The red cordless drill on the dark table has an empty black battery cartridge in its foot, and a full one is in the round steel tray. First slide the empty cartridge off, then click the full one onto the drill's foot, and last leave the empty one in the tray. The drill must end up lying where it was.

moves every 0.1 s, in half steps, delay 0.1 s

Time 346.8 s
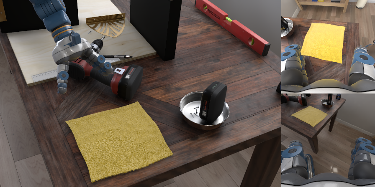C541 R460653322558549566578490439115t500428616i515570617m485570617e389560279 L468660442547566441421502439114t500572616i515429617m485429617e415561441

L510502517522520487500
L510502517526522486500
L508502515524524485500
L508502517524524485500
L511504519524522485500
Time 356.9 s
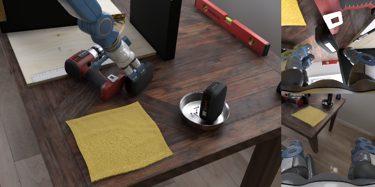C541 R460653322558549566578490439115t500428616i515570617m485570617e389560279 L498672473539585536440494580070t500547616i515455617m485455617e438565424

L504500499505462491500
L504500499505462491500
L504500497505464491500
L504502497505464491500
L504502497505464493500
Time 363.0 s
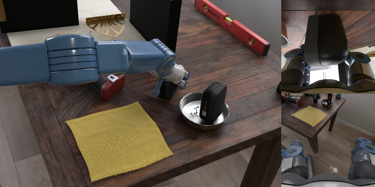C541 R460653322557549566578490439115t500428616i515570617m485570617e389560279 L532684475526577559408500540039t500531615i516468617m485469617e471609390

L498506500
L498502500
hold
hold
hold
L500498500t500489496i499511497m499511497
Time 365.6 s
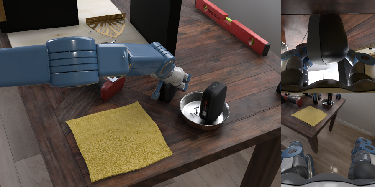C541 R460653322557549566578490439115t500428616i515570617m485570617e389560279 L531686475526577559408500540061t500543615i516459618m485459617e471610391

Le502520486
Le503528481
Le503534479
Le503536481
L497496496t500503501i499497500m500496500e501528482
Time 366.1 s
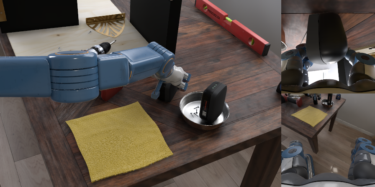C541 R460653322557549566578490439115t500428616i515570617m485570617e389560279 L531686475526577559408500540061t500543615i516459618m485459617e472616387

L494482487t500504501i499496500m500495500e495500477
L488468473t500504500e490476469
L486454458506502497500i500497500
L488450443511504492500
L495460434518508487500
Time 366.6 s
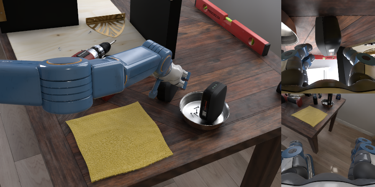C541 R460653322557549566578490439115t500428616i515570617m485570617e390560279 L529678468528575560409501541068t500546616i515455618m485455617e470614378

L501472433526510482500
L505484437528512480500
L508490442529512480500
L506492445529512480500
L508492442529512480500e476482471
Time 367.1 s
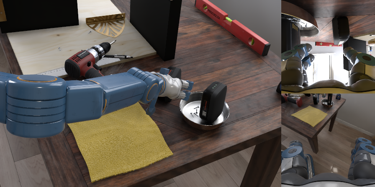C541 R460653322557549566578490439115t500428616i515570617m485570617e390560279 L530672450546552572414505551069t500547616i515455618m485455617e461610359

L512492440529512480500
L518492439528512482500
L539492434524512483500e482558456
L558494435520510485500e493548477
L560498451e506520503
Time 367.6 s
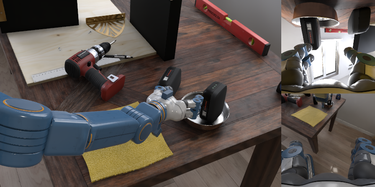C541 R460653322558549566578490439115t500428616i515570617m485570617e389560279 L537670433561524575422505562069t500547616i515455618m485455617e455615349

L548500469
L530500484500500500500
L513498494
L504500499
hold
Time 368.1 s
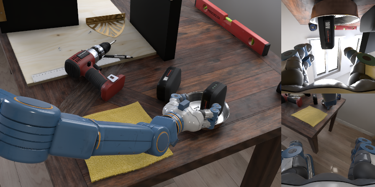C541 R460653322557549566578490439115t500428616i515570617m485570617e389560279 L546670427562520576422504563069t500547616i515455618m485455617e457617352

hold
Lt500499500m500501500
L507502509500498500500t500498500i500501500
L519506520500496500500t500495500i500504500m500504500
L526508529498496500500t500498500i500501500m500501500
L529508532498496500500i500501500m500501500
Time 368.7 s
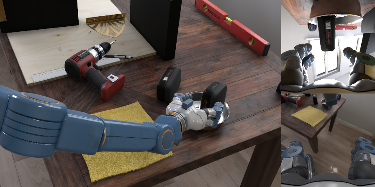C541 R460653322557549566578490439115t500428616i515570617m485570617e389560279 L549671430561520577421504561066t500544616i515456618m485456617e459617355

L527508533t500501500
L524508531500498500500
L522506527
L520506526t500497500i500503500m500503500
L515506522t500497500i500502500m500502500
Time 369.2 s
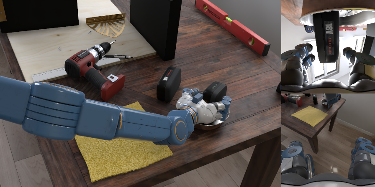C541 R460653322557549566578490439115t500428616i515570617m485570617e389560279 L556673438559521578420505559065t500545616i515457618m485457617e466619366

L512504516t500491499i500507499m500507499
L507500509t500499500i500501500m500501500
Lt500494499i500506499m500506499
Lt500502500i500500501m500500501
Lt500498500i500503500m500502500
Lt500496500i500505500m500504500
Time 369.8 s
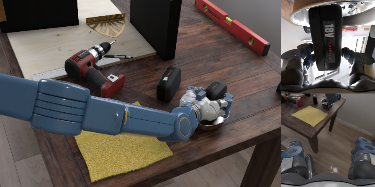C541 R460653322557549566578490439115t500428616i515570617m485570617e389560279 L558674441559521578420505560054t500539615i515462617m485462617e468621370

Lt500496501m500505500
Lt500496501i500505500
Lt500496500i500505500m500505500
Lt500495500i500505500m500505500
Lt500495500i500505500m500505500
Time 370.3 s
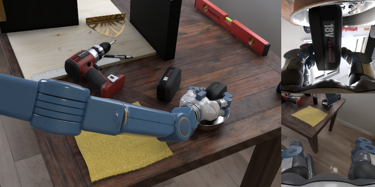C541 R460653322557549566578490439115t500428616i515570617m485570617e389560279 L558674441559521578420505560045t500534616i515467618m485467617e468621370

Lt500501500i500500499m500502500
Lt500491497i500507498m500506498
Lt500483492i500515494m500513495
Lt500476488i500520492m500519492
hold
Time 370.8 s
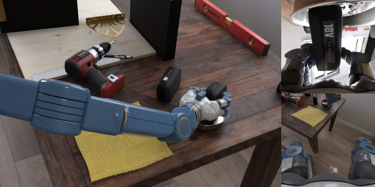C541 R460653322557549566578490439115t500428616i515570617m485570617e389560279 L558674441559521578420505560040t500532615i515469617m485469617e468621370

Li500520491m500519492
hold
hold
L498492498e497500492
L498484498
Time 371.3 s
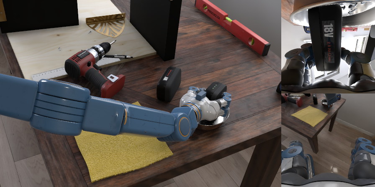C541 R460653322557549566578490439115t500428616i515570617m485570617e389560279 L558674441559521578420505560039t500531615i515469617m485469617e468621370

L500470500
L500456502
L498442500
L494432503498504502500
L487440510493514507500
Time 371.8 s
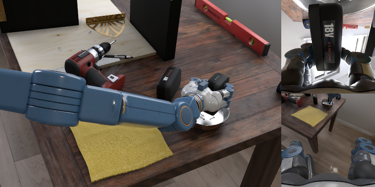C541 R460653322557549566578490439115t500428616i515570617m485570617e389560279 L558664441560522577420505560039t500531615i516469617m486469617e466615369

L476458517486520512500
L472478520486518514500
L474490518490514514500
L480496515491512511500
L482494515489514512500
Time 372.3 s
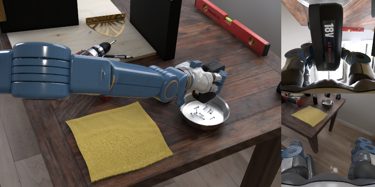C541 R460653322557549566578490439115t500428616i515570617m485570617e389560279 L553656446567536565430503571039t500531615i516469617m486469617e462600369

L476494517486518514500
L469492523480520519500
L463492527477512521500
L460494530475502524500
L460498530475494526500
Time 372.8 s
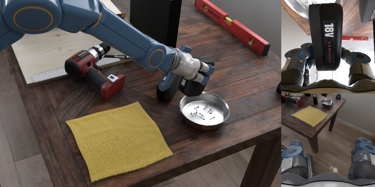C541 R460653322557549566578490439115t500428616i515570617m485570617e389560279 L545655452567557548439506579039t500531615i516469617m486469617e456578393

L460498530477488525500i498520492m498519492
L459496528477486525500
L459496528477486525500
L460498532477484525500
L460500532477484525500
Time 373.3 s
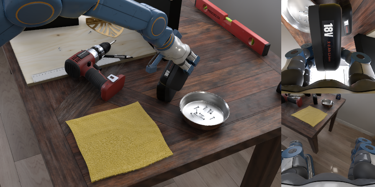C541 R460653322557549566578490439115t500428616i515570617m485570617e389560279 L534655460545580539429506570039t500531615i515469617m485469617e454576396

L462502530477486525500
L462502530477486525500
L460508530475484524500
L462516530475484524500
L462524530475484522500
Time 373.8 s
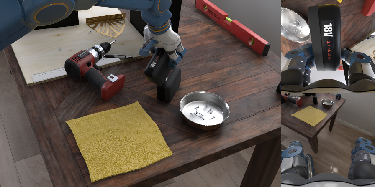C541 R460653322557549566578490439115t500428616i515570617m485570617e389560279 L523657468520595523418503557039t500531615i515469617m484469617e458581404

L462534532475484522500
L462544530475484522500
L462552530474482520500
L462556530474482520500
L463554527474484518500
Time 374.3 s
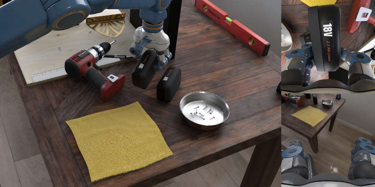C541 R460653322557549566578490439115t500428616i515570617m485570617e389560279 L513669476498600501410497543039t500531615i514469618m484469617e463593420

L471544522480486515500t500479490i501521491m501519492
L478530517485490510500
L487516508491494505500
L492506503494498503500
L498500500
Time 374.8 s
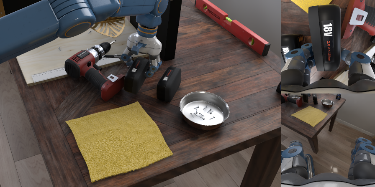C541 R460653322557549566578490439115t500428616i515570617m485570617e389560279 L507679481488598486406493535039t500531615i515469618m484469617e464606433

hold
hold
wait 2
L496504501498500500500
L492510501496500501500
L490518503494500501500e503518506
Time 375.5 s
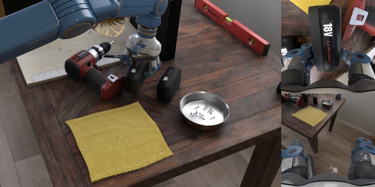C541 R460653322557549566578490439115t500428616i515570617m485570617e389560279 L507681481487598485407493535039t500531615i515469618m484469617e464607434

L490520503494500501500
L490520503494500501500
L490516503
L492510503498500500500
L496506501498500500500
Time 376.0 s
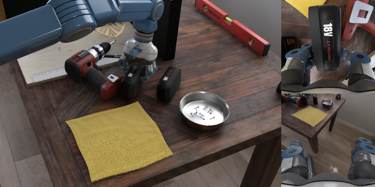C541 R460653322557549566578490439115t500428616i515570617m485570617e389560279 L504686482487597481406494535039t500531615i515469618m484469617e464611436

L496504501
L496502501
hold
hold
L498500500t500489496i501511496m500510497
Lt500500501i500501500m500501500
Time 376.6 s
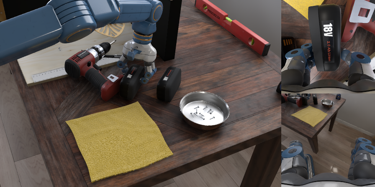C541 R460653322557549566578490439115t500428616i515570617m485570617e389560279 L504687482487597480406495535039t500531615i515469618m484469617e464612436

Lt500501500i500499500m500499500
Lt500501500i500498500m500498500
Lt500501499i500498500m500498500
Lt500502499i500497500m500497500
Lt500507500i500492500m500493500
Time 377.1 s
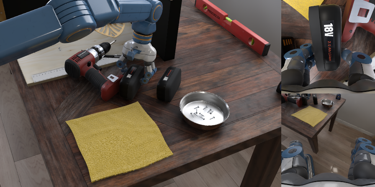C541 R460653322557549566578490439115t500428616i515570617m485570617e389560279 L504687482487597480406495535045t500534615i515467618m484467617e464612436

Lt500509500i500494499
L500500500t500507500
Lt500503500
Li501499500
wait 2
L503480504t500506500i500494500m500494500
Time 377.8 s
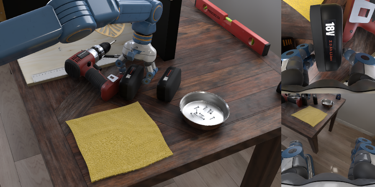C541 R460653322557549566578490439115t500428616i515570617m485570617e389560279 L504687482487597480406495535058t500542615i515460617m484460617e464612436

L505458507t500510500i500489500m500489500
L503442510500508500500
L499438508500516500500
L492456501500526498500
L487480492499534496500
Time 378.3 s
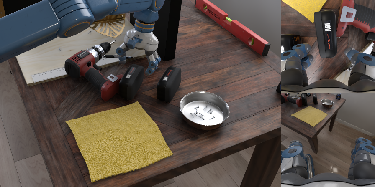C541 R460653322557549566578490439115t500428616i515570617m485570617e389560279 L504676484486597481409495540076t500550615i515451617m484451617e462608438

L482494488500536498500
L482498488500538498500
L482498488499538496500
L482496488499536496500e500474474
L480498487500536498500e501476476
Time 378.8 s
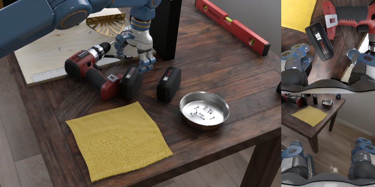C541 R460653322557549566578490439115t500428616i515570617m485570617e389560279 L500674482483598486428498569079t500551615i515450617m484450617e461599432

L482498486500538498500
L482498488500538498500
L482498488500536498500
L482498488500536498500
L482498488499538496500
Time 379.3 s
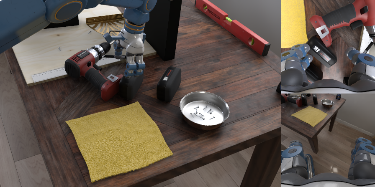C541 R460653322557549566578490439115t500428616i515570617m485570617e389560279 L495673478482598492456499590079t500551615i515450617m484450617e460591427

L480498489499538496500
L480496489500536498500
L482496488500536498500e488476486
L482498488500538498500
L482498488500538498500
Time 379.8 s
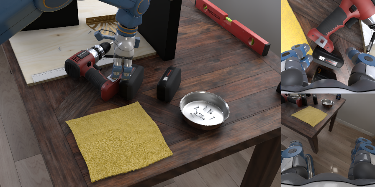C541 R460653322557549566578490439115t500428616i515570617m485570617e389560279 L490673475483598498490501600079t500551615i515450617m484450617e456583423

L482498488499536496500
L482498488499536496500
L480498489500536498500
L480498489500538498500
L482498488500536498500
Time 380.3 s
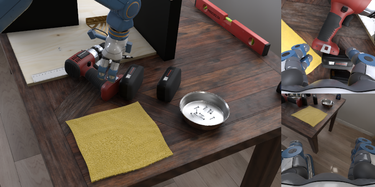C541 R460653322557549566578490439115t500428616i515570617m485570617e389560279 L485673472485599503526501597079t500551615i515450617m484450617e450576422

L485498492500528498500e475478512
L489498493498522498500e474482518
L494498497500512498500e482490515
L496498499500506500500
hold
